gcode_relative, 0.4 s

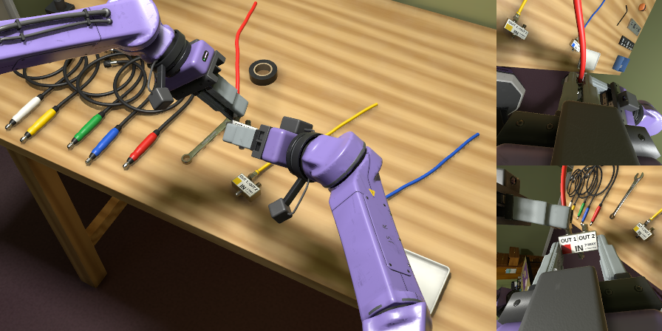R 576 47 1055, 5 91 -41, 61 -35 -71, 54. L 600 89 1078, 32 -55 -78, 26 -74 62, 11. Camera 91 -438 1865, 43 44 -79, 63 -77 -8

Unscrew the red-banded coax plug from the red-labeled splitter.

T1 G91 G1 X0.1 Y-0.2 Z0.0 A0.0 B0.0 C0.0 S44.2
T2 G91 G1 X0.7 Y-0.6 Z-0.3 A18.9 B12.3 C10.7 S7.3
